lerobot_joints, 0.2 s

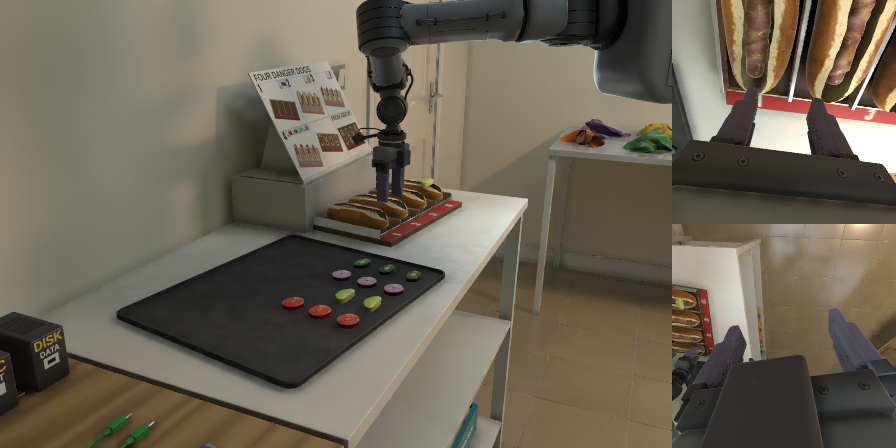R joints 160 26 -127 113 -68 56 -164, 391 -158 523, 0 0 -100, -50 -87 0, 94. L joints 82 79 -106 107 -67 -9 -27, 368 460 101, 0 0 -100, 60 -80 0, 54. Torso joints 638. Base. Camera -1037 1004 529, 91 -26 -32, -28 -96 0
{"right_j1.pos": 159.9, "right_j2.pos": 26.4, "right_j3.pos": -127.0, "right_j4.pos": 112.7, "right_j5.pos": -68.3, "right_j6.pos": 55.6, "right_j7.pos": -163.6, "right_grip.pos": 100, "left_j1.pos": 81.7, "left_j2.pos": 79.1, "left_j3.pos": -105.7, "left_j4.pos": 107.2, "left_j5.pos": -67.4, "left_j6.pos": -8.7, "left_j7.pos": -26.8, "left_grip.pos": 58, "t1.pos": 637.8, "forward.pos": 0.0, "left.pos": 0.0, "turn_left.pos": 0.0}

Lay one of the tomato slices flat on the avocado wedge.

{"right_j1.pos": 159.9, "right_j2.pos": 26.3, "right_j3.pos": -127.1, "right_j4.pos": 112.7, "right_j5.pos": -68.4, "right_j6.pos": 55.6, "right_j7.pos": -163.6, "right_grip.pos": 100, "left_j1.pos": 80.5, "left_j2.pos": 87.5, "left_j3.pos": -105.7, "left_j4.pos": 109.1, "left_j5.pos": -66.1, "left_j6.pos": -8.7, "left_j7.pos": -33.9, "left_grip.pos": 58, "t1.pos": 637.8, "forward.pos": 0.0, "left.pos": 0.0, "turn_left.pos": 0.0}
